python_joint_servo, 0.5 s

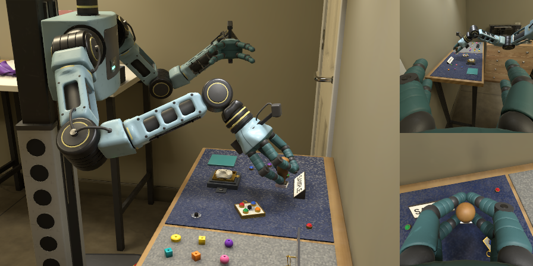R joints 11 51 2 106 -152 73 -56, 568 -475 74, 67 -29 -68, -39 -92 0, 0, tips 19 -7 131, 19 7 130, -19 12 130, -19 -13 130. L joints 30 19 -2 98 -74 88 -145, 482 89 227, -1 -100 -7, -100 2 -4, 112, tips 19 66 131, 19 -66 131, -19 -66 131, -19 66 131. Torso joints 654. Camera 389 -1342 467, -1 94 -33, 100 1 0
right.servo_j([0.191, 0.890, 0.032, 1.852, -2.646, 1.268, -0.980])
right.gripper.move(0.000)
right.move_thumb(0.019, -0.007, 0.131)
right.move_index(0.019, 0.007, 0.130)
right.move_middle(-0.019, 0.012, 0.130)
right.move_ring(-0.019, -0.013, 0.130)
left.servo_j([0.527, 0.335, -0.036, 1.718, -1.291, 1.542, -2.527])
left.gripper.move(0.112)
left.move_thumb(0.019, 0.066, 0.131)
left.move_index(0.019, -0.066, 0.131)
left.move_middle(-0.019, -0.066, 0.131)
left.move_ring(-0.019, 0.066, 0.131)
torso.move(0.654)

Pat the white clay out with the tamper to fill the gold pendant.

right.servo_j([-0.273, 0.839, 0.324, 2.338, -2.616, 1.335, -0.968])
right.move_thumb(0.019, -0.005, 0.130)
right.move_index(0.019, 0.004, 0.129)
right.move_middle(-0.019, -0.003, 0.123)
right.move_ring(-0.019, 0.001, 0.124)
left.servo_j([0.528, 0.335, -0.036, 1.717, -1.292, 1.542, -2.527])
